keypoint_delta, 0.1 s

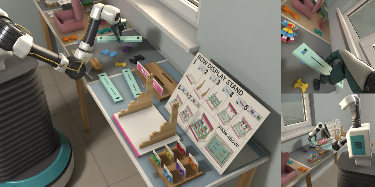R -111 834 1463, 22 97 7, -3 -6 100, 37, tips 15 13 124, 24 66 125, 7 66 125, -10 42 56, -22 42 51. Base. Camera 1735, 0 64 77, 100 0 0

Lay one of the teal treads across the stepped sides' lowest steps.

R515492453496499507507501478t501514498i499494498m499494498r500500501l500500500 B500500500
